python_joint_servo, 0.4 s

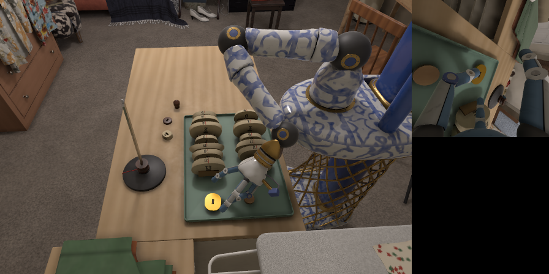R joints 20 87 62 136 23 -75 -41, 427 279 60, 62 35 -71, 78 -18 59, 99, tips 0 -10 146, 71 41 147, -70 40 147. Torso joints 588. Base. Camera 524 681 803, -4 -66 -75, -100 7 0
arm.servo_j([0.345, 1.521, 1.074, 2.376, 0.408, -1.309, -0.723])
arm.gripper.move(0.099)
arm.move_thumb(0.000, -0.010, 0.146)
arm.move_index(0.071, 0.041, 0.147)
arm.move_middle(-0.070, 0.040, 0.147)
torso.move(0.588)
base.move(0.000, 0.000, 0.000)

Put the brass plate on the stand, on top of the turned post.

arm.servo_j([0.335, 1.544, 1.050, 2.323, 0.384, -1.274, -0.731])
arm.gripper.move(0.098)
arm.move_index(0.071, 0.041, 0.146)
arm.move_middle(-0.069, 0.040, 0.147)
torso.move(0.590)
